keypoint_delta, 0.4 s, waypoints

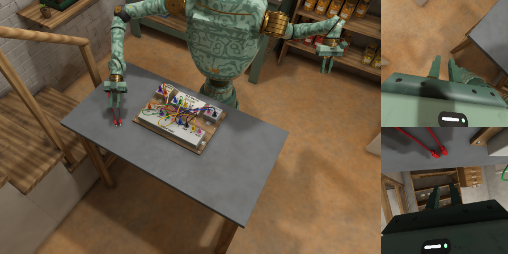R -380 1093 912, -3 47 -88, 100 1 -2, 24. L 662 956 1023, -1 86 -51, -100 0 1, 20. Base. Camera 1195, 0 81 58, 100 0 0

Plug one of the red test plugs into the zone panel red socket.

R493506495524486490523487499 L500500500 B500500500
